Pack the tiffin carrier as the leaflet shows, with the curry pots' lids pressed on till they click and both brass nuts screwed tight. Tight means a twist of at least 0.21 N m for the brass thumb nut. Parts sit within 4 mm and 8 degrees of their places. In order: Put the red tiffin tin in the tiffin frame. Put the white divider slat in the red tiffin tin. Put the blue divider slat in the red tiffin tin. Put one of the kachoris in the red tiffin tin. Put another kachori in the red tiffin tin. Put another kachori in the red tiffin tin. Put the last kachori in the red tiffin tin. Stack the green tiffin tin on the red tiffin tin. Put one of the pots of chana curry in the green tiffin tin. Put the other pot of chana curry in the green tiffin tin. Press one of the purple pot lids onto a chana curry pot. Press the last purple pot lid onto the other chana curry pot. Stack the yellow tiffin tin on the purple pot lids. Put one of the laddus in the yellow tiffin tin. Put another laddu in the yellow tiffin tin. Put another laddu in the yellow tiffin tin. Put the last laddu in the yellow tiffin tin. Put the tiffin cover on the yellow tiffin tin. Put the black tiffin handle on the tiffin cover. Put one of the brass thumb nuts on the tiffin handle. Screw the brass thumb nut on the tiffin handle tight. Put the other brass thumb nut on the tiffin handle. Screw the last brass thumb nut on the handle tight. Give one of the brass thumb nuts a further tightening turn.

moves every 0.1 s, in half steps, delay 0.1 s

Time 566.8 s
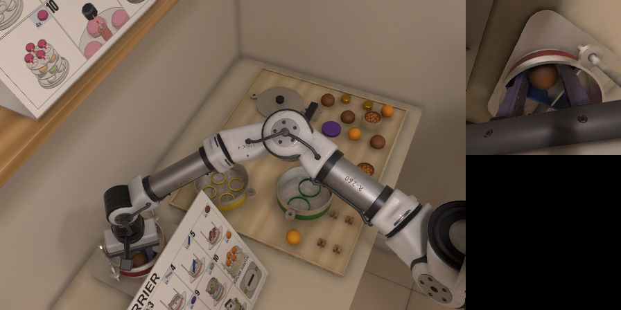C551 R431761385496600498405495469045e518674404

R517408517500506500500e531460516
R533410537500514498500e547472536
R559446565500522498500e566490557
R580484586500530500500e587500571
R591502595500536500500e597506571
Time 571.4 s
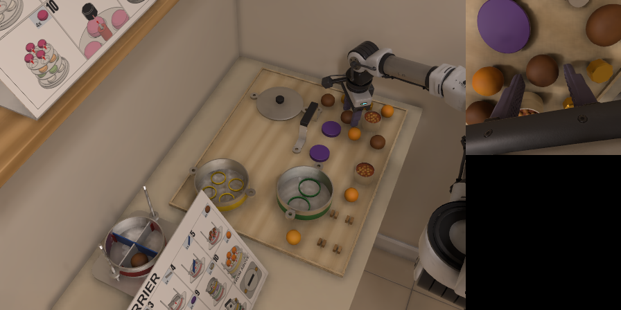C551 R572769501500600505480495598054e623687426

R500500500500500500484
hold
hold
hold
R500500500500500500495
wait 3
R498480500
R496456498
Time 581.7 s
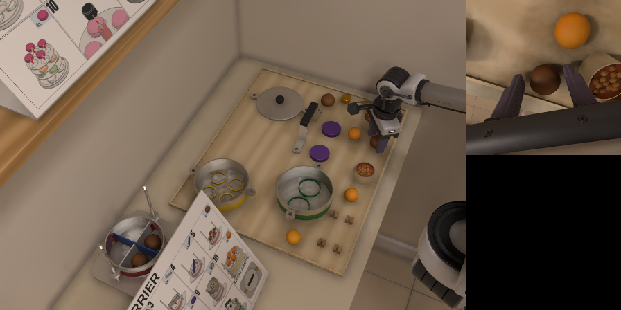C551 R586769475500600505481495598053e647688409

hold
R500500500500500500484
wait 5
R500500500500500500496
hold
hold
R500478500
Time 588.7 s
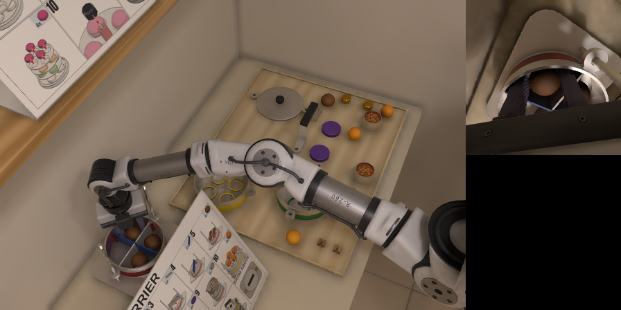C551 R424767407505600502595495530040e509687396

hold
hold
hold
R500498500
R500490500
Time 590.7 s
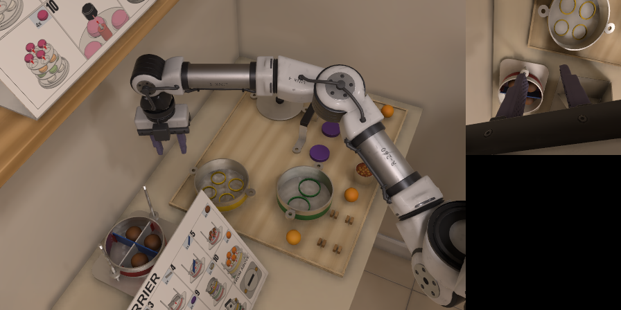C551 R459720436505600501600495493044e546664421

R600528584498530500500e587512543
R598526584500530500500
R598526584500532498500
R600526584500532498500
R600528584500530500500
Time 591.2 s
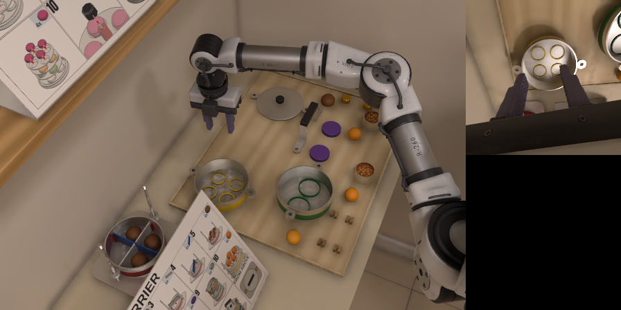C551 R486728459506600499593494465044e569666429

R600526584500530500500
R598526584498530500500
R598526584500530500500
R600526584500532500500
R600526584500532500500
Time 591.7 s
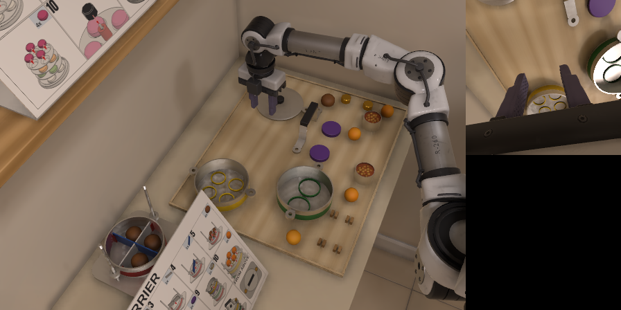C551 R513735482504600497579495439044e585670432

R598526584500530500500
R598526584500530498500
R598528584500530498500
R598528584502530500500
R598526584502530500500
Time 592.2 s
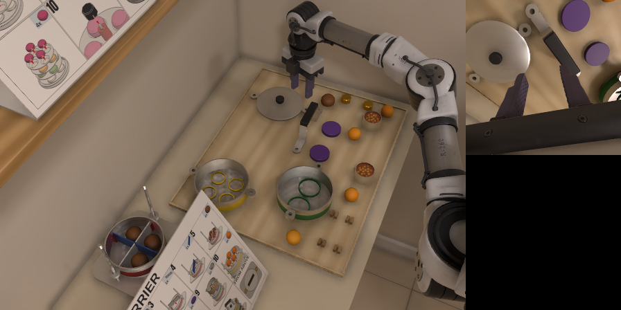C551 R540742504504600495559494419044e591677433

R594528581500530500500
R570546561500522498500
R543562537502514498500
R519558517
R506540506
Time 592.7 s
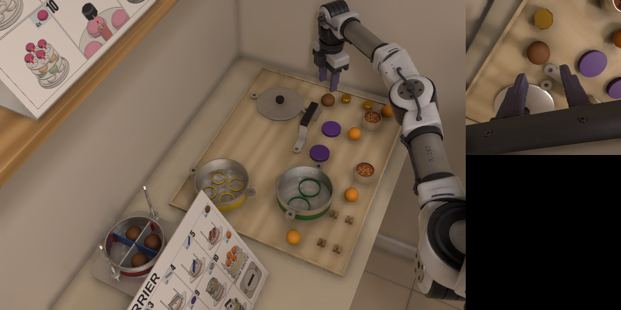C551 R557754518503600495543494410044e586690436

R498520500
R498506500500500500500
hold
R498500500
hold
hold
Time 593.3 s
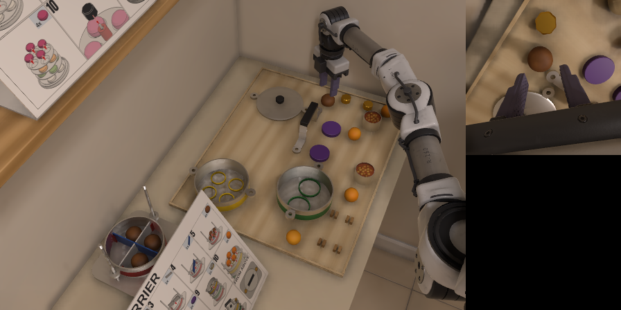C551 R556757518503600495544494410044e585692436

hold
R498500500
hold
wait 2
R500520502500500500509
R500538502
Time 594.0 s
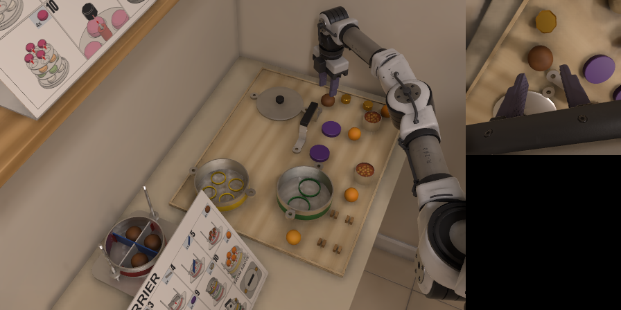C551 R556758518503600495544494410044e585692436

R498546500
R500542500
R500534500
R500522500
R500510500
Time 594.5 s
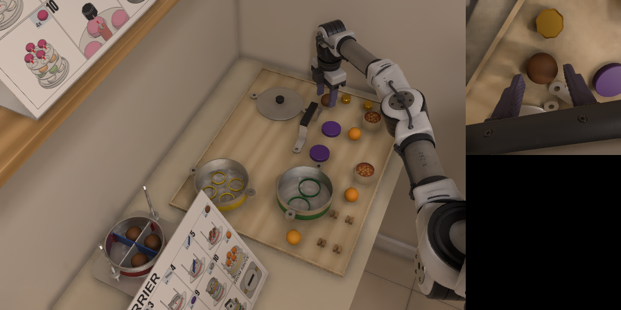C551 R556768518503600495544494410053e583698436

R502504500
hold
hold
R500500500500500500484
hold
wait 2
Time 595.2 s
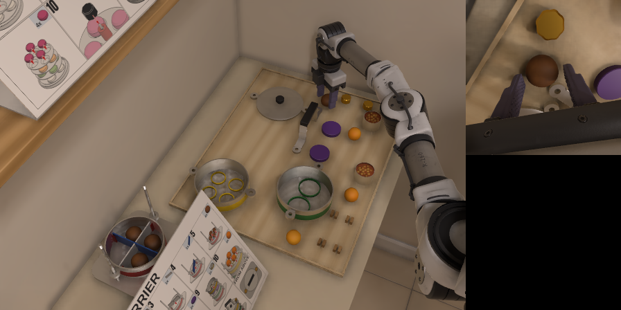C551 R556769518503600495544494410051e583698436

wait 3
R500500500500500500496
hold
hold
R500480500
R498458498
R493428491
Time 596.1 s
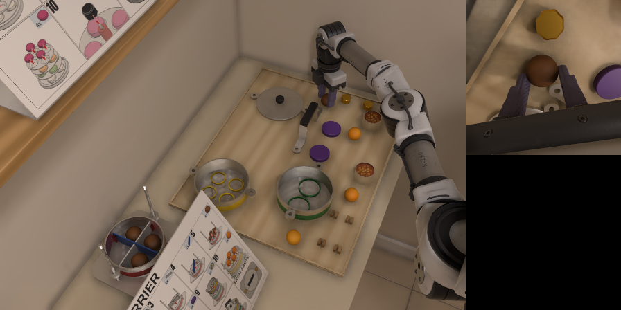C551 R556766518503600495544494410040e584696436

R482408479
R462412451
R442432423500502500500
R429460406
R421484398
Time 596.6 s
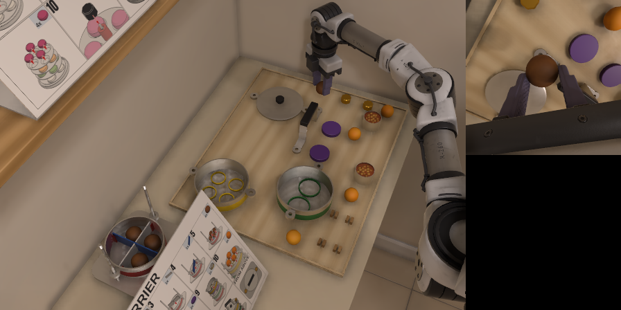C551 R546746506503600496543495410040e597677433

R418496396498502502500
R418496396
R418496396498504500500
R416496395
R416496395
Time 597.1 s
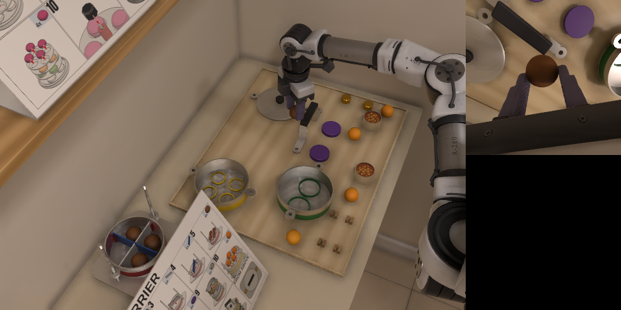C551 R525744478503600496541495409040e597668430

R418496396500502502500e476502504
R420496396e471508506
R419496398498502500500e458500503
R417496400498502500500
R415496399500502500500
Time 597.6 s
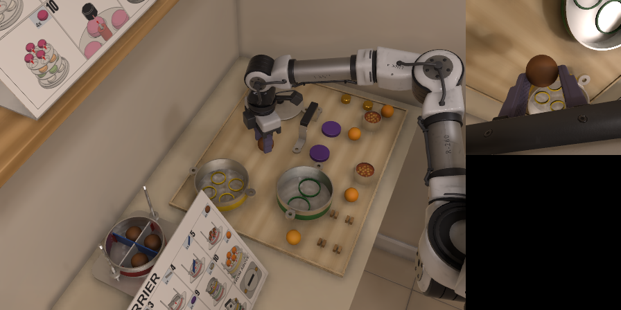C551 R503743450503600496539495408040e586667431

R415496401500502500500
R411496405500502500500
R407496409500504502500
R404496411
R402494416500502500500
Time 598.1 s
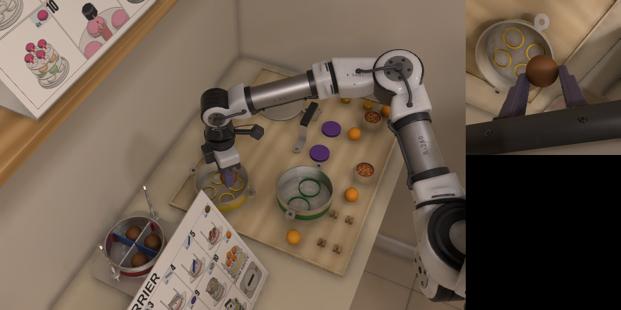C551 R478742424502600496537496407040e563665428

R398494422500502500500e396516472
R391496428
R387498435500502502500
R382496445
R379496451500502500500
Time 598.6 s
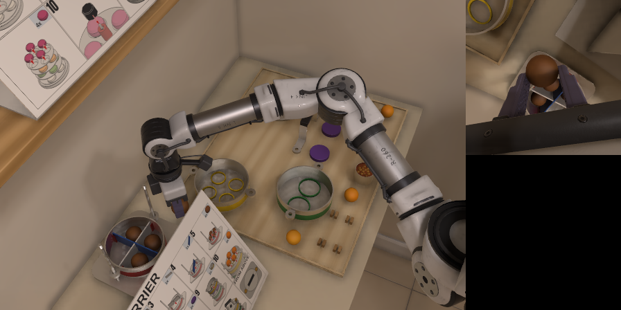C551 R449741404503600496535495406040e534671417

R377496453502502500500
R381500457502502502500
R404514465502502502500
R434530477
R465534491
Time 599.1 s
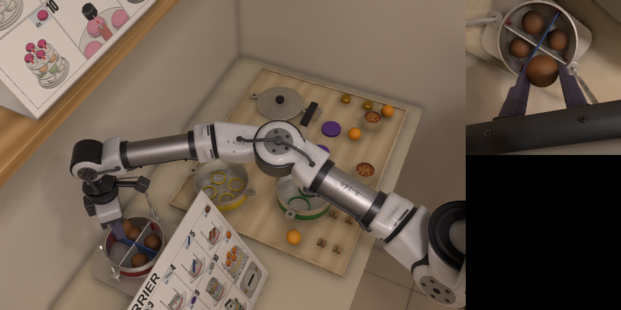C551 R420742393503600496533496406040e507682392

R488532501
R500520504
hold
hold
hold
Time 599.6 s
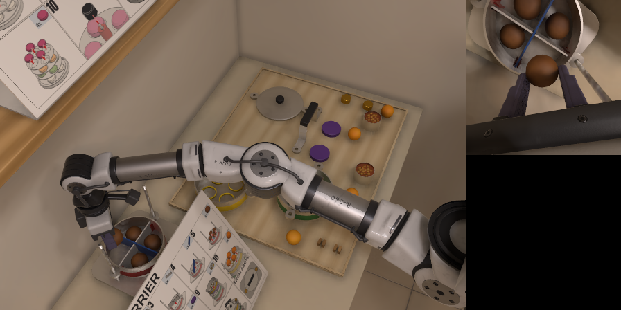C551 R417748392502600497533496406040e506685391

hold
hold
R502500502
hold
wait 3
Re500484494
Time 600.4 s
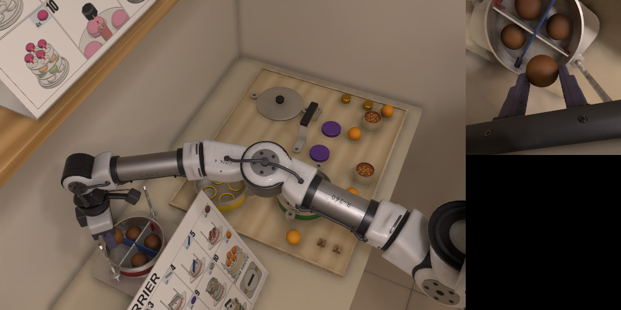C551 R417748392502600497533496406040e506685392

Re499474488
Re497474486
Re497474484
Re497474482
R500498500e497476482
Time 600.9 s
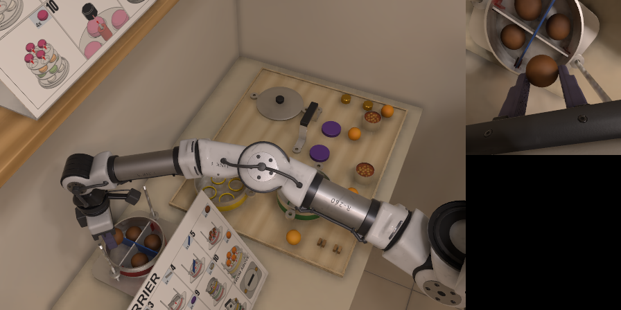C551 R417748392502600497533496406040e506678388

Re496480480
Re496480478
Re496484480
R498498500
hold
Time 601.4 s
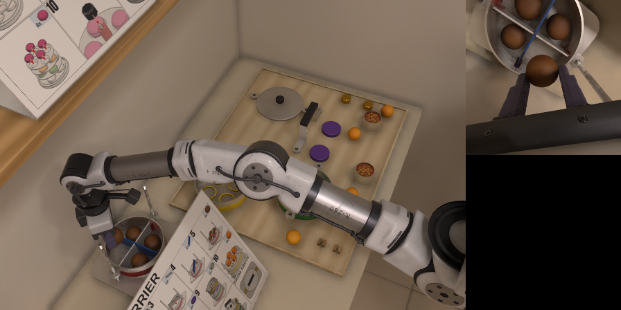C551 R417748392502600497533496406040e504674383

hold
hold
R502516500
R502532500500500502500e501512514
R500540500e500524520
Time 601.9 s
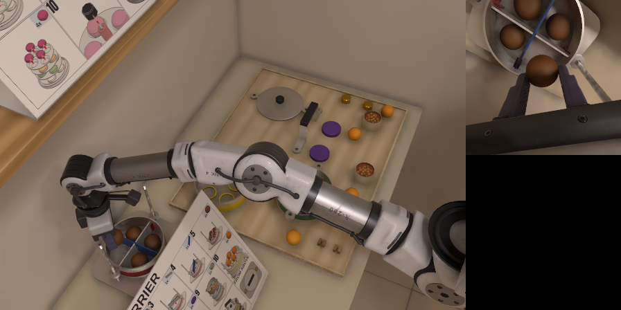C551 R417751392502600497533496406040e504675384

R498538500e501528516
R500540500e499530514
R500538500e497528510
R500538500e497530510
R500538500e497532510
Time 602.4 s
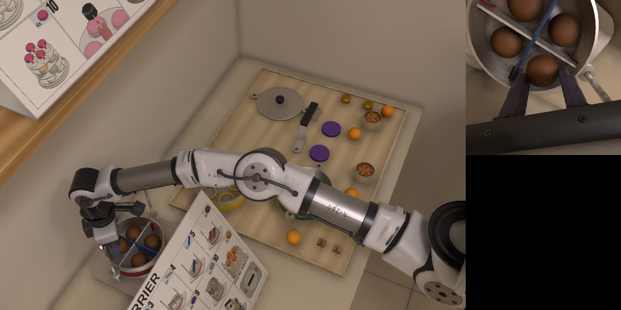C551 R417762392502600497533496406040e504683387

R500532500
R500524500
hold
R500504500
hold
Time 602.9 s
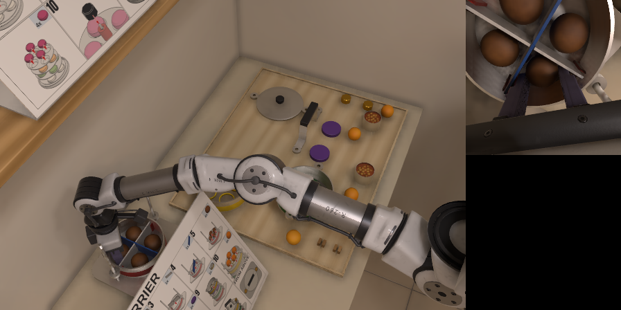C551 R417767392501600497533496406040e504687388

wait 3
R500498500500500500514
R500500500500500500505
hold
hold
R500496500
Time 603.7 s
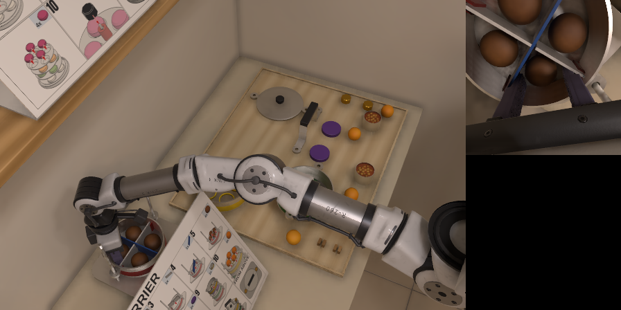C551 R417767392501600497533497406050e504687388

R500490500
R500474500
R502456500
R502450500
R500452500
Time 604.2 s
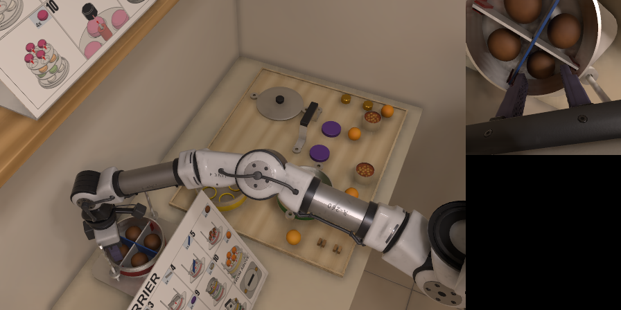C551 R417759392501600497533497406045e505682389

R500468500
R498484500
hold
hold
hold
hold
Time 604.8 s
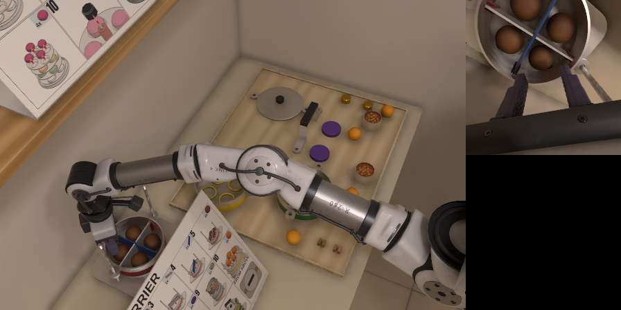C551 R417754392501600497533496406045e505680388

hold
R500502498
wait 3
R500472500498500500473
R506446502
R529434518500494500500e532454532
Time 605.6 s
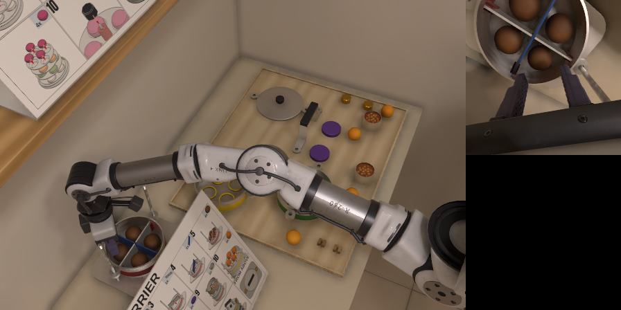C551 R417751392501600496533496406045e506677389

R558440534502488500500e556440560
R584462552500482500500e580440582
R604488560500480500500e595454591
R614502559500478498500e606466588
R619504551500476498500e612482585
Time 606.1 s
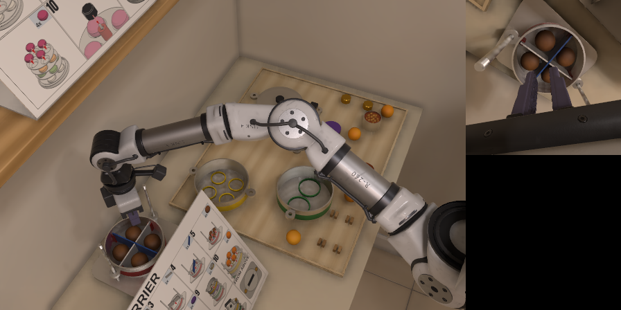C551 R437741404501600497546497411018e528664409

R621504545500476500500e616496581
R623504539500476500500e621512575
R626504533500476498500e623524567
R626504530500476498500e622520553
R626504528500476500500e625514539
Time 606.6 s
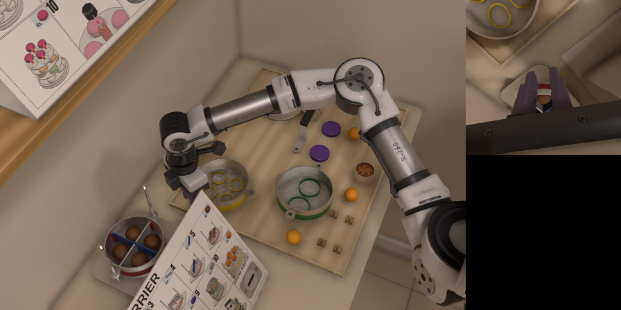C551 R470742414502600499565498424018e561666427

R627504524500476500500e626520530
R627504522500476500500e627516518
R627504522500476500500
R627504520500476498500
R627504518500476498500
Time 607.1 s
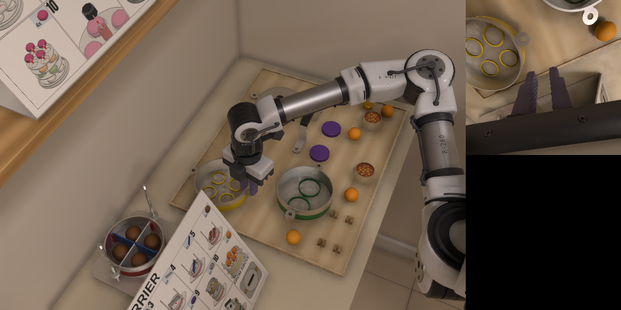C551 R504742420501600500580499440018e596667430

R627504518498478500500
R627504518498478500500
R627504518500476500500
R621508515500476500500e621520443
R593526511500482500500
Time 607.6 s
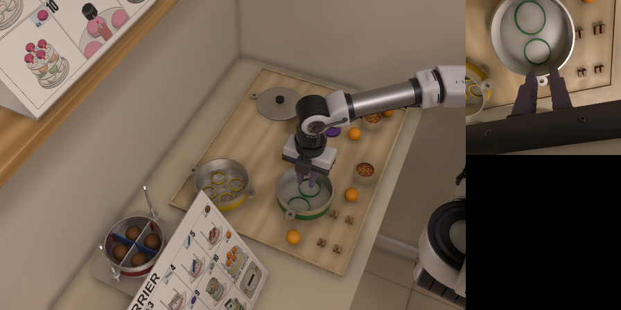C551 R538743425501600500591500459018e631669417

R560544508500490500500
R528548506
R508538503500498498500
R502520500
hold
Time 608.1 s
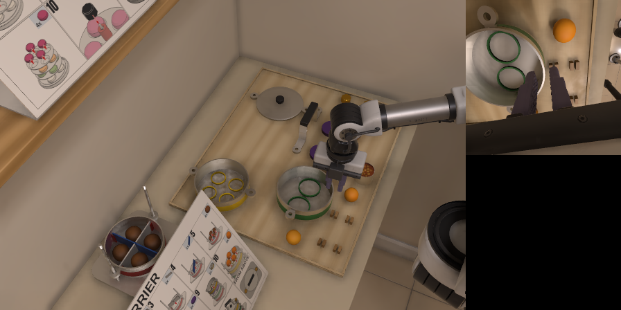C551 R550753426501600500594499466018e637674415

hold
hold
R498522500
R496546500
R496560500
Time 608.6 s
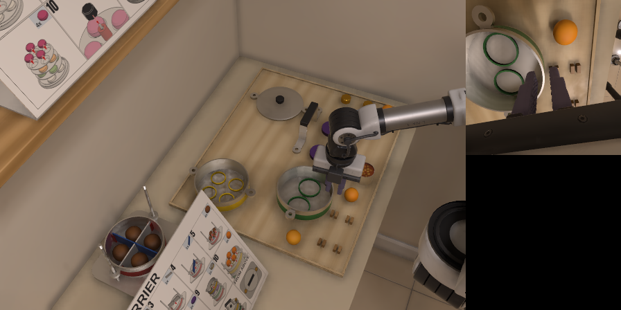C551 R549758426501600500594499466018e636677416

R500558500
R500544500
R500528500
R500514500
hold
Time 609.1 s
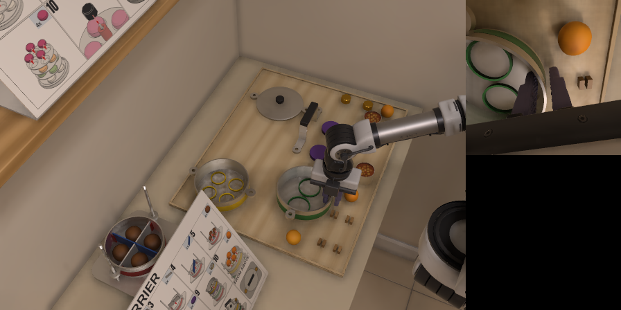C551 R549768426501600500594499466018e635682418

hold
hold
R500500500500500502482
hold
R500500500500500500500
hold
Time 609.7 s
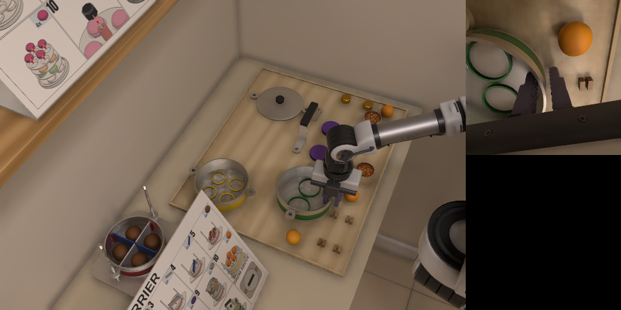C551 R549768426500600500594500466016e636682418

hold
hold
hold
hold
R500482500
R500460500
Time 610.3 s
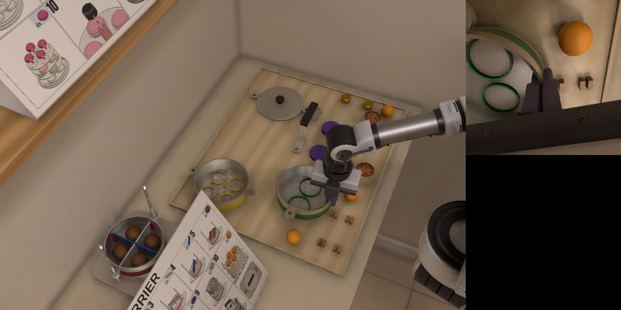C551 R549767426501600500594499466002e636681418

R492432501
R480408502
R452402502
R425410504
R401430507500498500500e413478542
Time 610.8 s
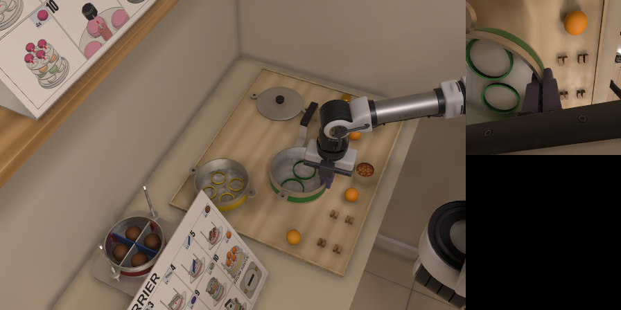C551 R540745427501600500594499466002e628670419

R385448505
R379458505
R379462503
R380462497502498502500
R381462487e388518524
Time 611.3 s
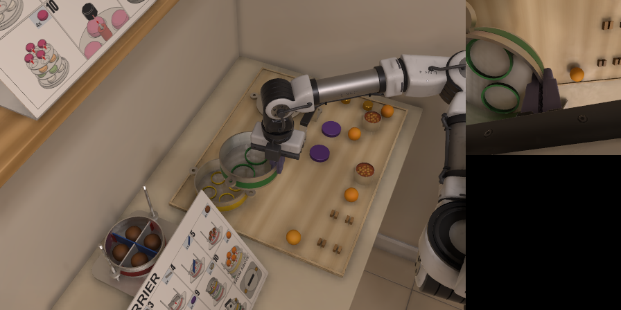C551 R508733428502600500594499467002e598666429

R382460475500498502500e388524518
R386462467500498502500e388504502
R389460456e391488488
R394460444
R399460434502498502500
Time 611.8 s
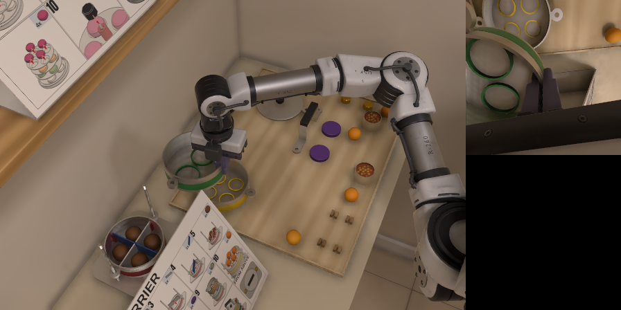C551 R477722418501600500595499468002e567667429

R403462429
R408464423
R410470421500498502500
R413496423
R421528432
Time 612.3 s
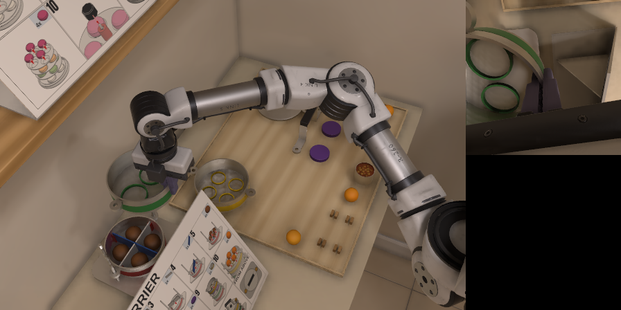C551 R452715397501600501595499469002e540664417

R447556456
R475566480
R494556498
R500538500
R502518500
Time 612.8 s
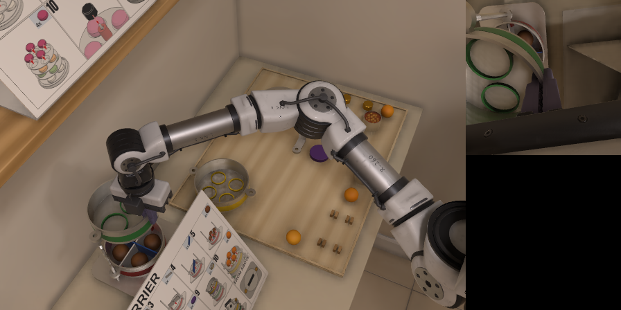C551 R444729391501600501595499469002e532671415

R500504500
hold
hold
R500504502502494502500
R498510502502490504500
hold
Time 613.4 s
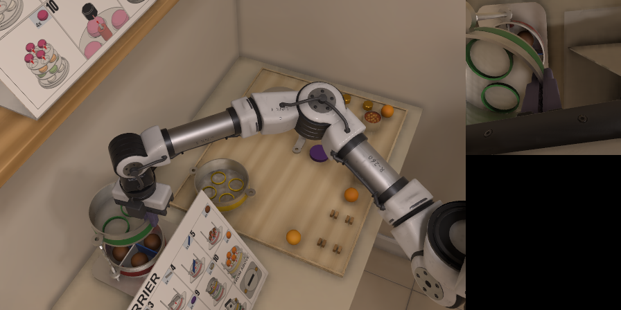C551 R444731391500600501596501473002e532672416

R500502500500498502500
hold
R500498500
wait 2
R500504500
R500510500500498500500
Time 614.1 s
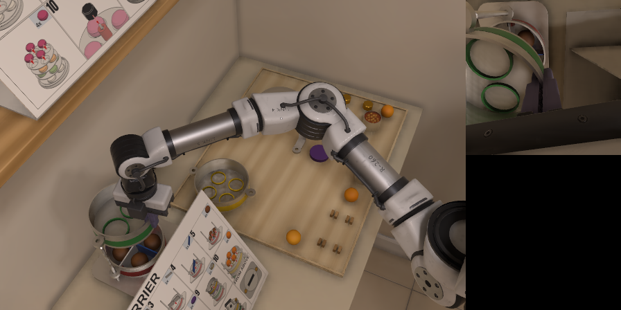C551 R444732391499600501597501474002e532672416

R500514500
R498514498500500500500
hold
hold
hold
